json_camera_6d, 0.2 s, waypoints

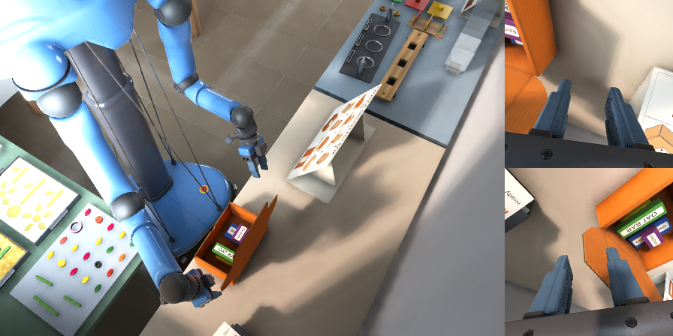R -119 358 1270, 34 25 91, -50 -77 40, 40. L 28 9 1538, 27 82 51, 59 -56 58, 40. Base. Camera 1507, -2 -49 -87
{"right": {"position": [-0.119, 0.358, 1.270], "rotation": [-0.798, 0.586, 0.140, -0.496, -0.770, 0.401], "gripper": 0.040}, "left": {"position": [0.028, 0.009, 1.538], "rotation": [-0.763, -0.139, 0.631, 0.586, -0.562, 0.584], "gripper": 0.040}, "base": [0.000, 0.000, 0.000]}

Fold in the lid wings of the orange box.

{"right": {"position": [-0.112, 0.358, 1.272], "rotation": [-0.726, 0.682, 0.094, -0.612, -0.702, 0.364], "gripper": 0.040}, "left": {"position": [0.040, 0.005, 1.517], "rotation": [-0.579, -0.244, 0.778, 0.796, -0.375, 0.474], "gripper": 0.040}, "base": [0.000, 0.000, 0.000]}
